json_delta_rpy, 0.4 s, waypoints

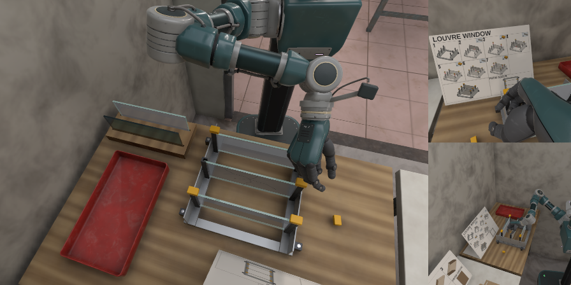R 554 -4 197, 42 48 -77, 76 -65 1, 12, tips 15 28 125, 15 66 126, 7 43 74, -10 40 66, -21 40 59. Camera 766 -203 731, -48 -8 -87, -6 100 -6

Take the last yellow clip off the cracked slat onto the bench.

{"arm": {"position": {"x": -12.0, "y": -47.7, "z": -8.4}, "rotation": {"roll": -0.5, "pitch": 0.1, "yaw": 26.9}, "thumb": {"thumb_x": 0.1, "thumb_y": -0.4, "thumb_z": 0.0}, "index": {"index_x": -0.3, "index_y": -0.3, "index_z": -0.1}, "middle": {"middle_x": -0.1, "middle_y": 0.1, "middle_z": 0.0}, "ring": {"ring_x": -0.1, "ring_y": -0.1, "ring_z": 0.0}, "little": {"little_x": -0.4, "little_y": 0.0, "little_z": -0.6}}}
